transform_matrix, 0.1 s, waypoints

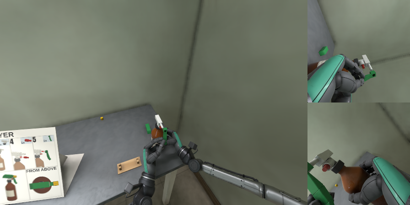R 482 5 968, 24 97 -8, 97 -24 1, 67, tips 15 8 125, 21 90 128, 4 89 125, -12 89 122, -27 88 110. L 396 -10 1035, 53 -68 50, -81 -57 9, 0, tips 15 -40 124, 23 -51 125, 5 -55 124, -10 -43 56, -22 -42 51. Base. Camera 100 6 1444, 82 6 -56, 7 -100 0
right matrix: 0.010 0.972 0.236 0.482 0.085 -0.236 0.968 0.005 0.996 0.010 -0.085 0.968; gripper: 0.067; thumb: 0.015 0.008 0.125; index: 0.021 0.090 0.128; middle: 0.004 0.089 0.125; ring: -0.012 0.089 0.122; little: -0.027 0.088 0.110
left matrix: -0.226 -0.814 0.535 0.396 0.454 -0.574 -0.682 -0.010 0.862 0.089 0.499 1.035; gripper: 0.000; thumb: 0.015 -0.040 0.124; index: 0.023 -0.051 0.125; middle: 0.005 -0.055 0.124; ring: -0.010 -0.043 0.056; little: -0.022 -0.042 0.051
base: 0.000 0.000 0.000

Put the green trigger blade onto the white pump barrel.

right matrix: 0.011 0.980 0.198 0.482 0.082 -0.198 0.977 0.004 0.997 0.006 -0.082 0.967; gripper: 0.053; thumb: 0.014 0.044 0.118; index: 0.020 0.079 0.129; middle: 0.004 0.069 0.122; ring: -0.012 0.082 0.122; little: -0.028 0.088 0.110
left matrix: -0.284 -0.771 0.570 0.397 0.432 -0.634 -0.642 -0.014 0.856 0.065 0.513 1.035; thumb: 0.010 -0.053 0.119; index: 0.023 -0.048 0.124; middle: 0.005 -0.045 0.119; ring: -0.011 -0.043 0.056; little: -0.021 -0.041 0.052
